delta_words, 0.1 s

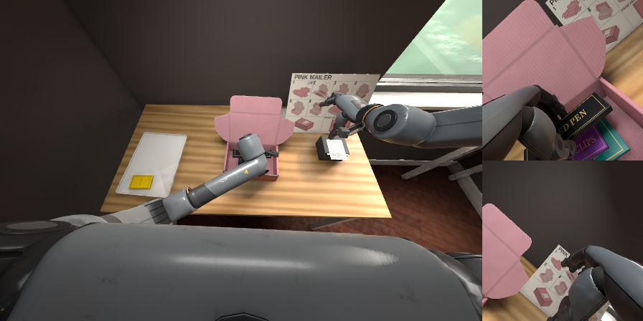R 292 403 377, -2 95 31, -7 -31 95, 96, tips 17 -13 122, 29 105 124, 6 107 124, -18 107 121. L 52 621 380, 0 100 -3, -8 -3 -100, 34, tips 17 -21 123, 26 -72 125, 6 -72 124, -15 -71 121. Base. Head 3 61. Camera 1541, 0 88 48, 100 0 0

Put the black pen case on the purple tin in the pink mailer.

R right 0t500500500i500502499m500500500r500500500 L right 2 down 21 near 2 close 15t502481496i499512497m500506498r500503499 B500500500
